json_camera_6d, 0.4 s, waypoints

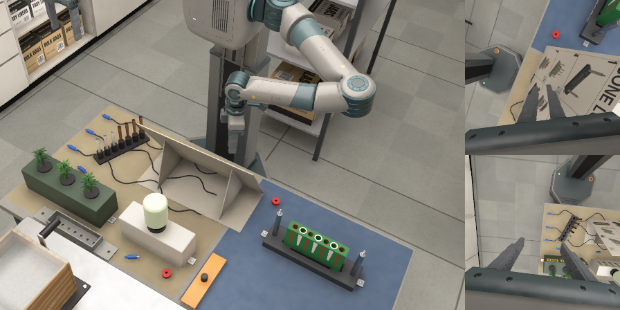R -545 -408 1628, -7 66 74, 84 44 -31, 90. L -1 -28 1648, -7 67 74, 7 74 -67, 21. Base. Camera 1414, 7 -67 -74
{"right": {"position": [-0.545, -0.408, 1.628], "rotation": [0.536, -0.603, 0.591, 0.841, 0.442, -0.311], "gripper": 0.090}, "left": {"position": [-0.001, -0.028, 1.648], "rotation": [0.995, -0.009, 0.100, 0.073, 0.742, -0.666], "gripper": 0.021}, "base": [0.000, 0.000, 0.000]}

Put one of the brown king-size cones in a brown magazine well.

{"right": {"position": [-0.546, -0.408, 1.628], "rotation": [0.536, -0.603, 0.591, 0.841, 0.442, -0.311], "gripper": 0.090}, "left": {"position": [-0.149, -0.089, 1.711], "rotation": [0.952, -0.173, 0.251, 0.296, 0.728, -0.619], "gripper": 0.021}, "base": [0.000, 0.000, 0.000]}
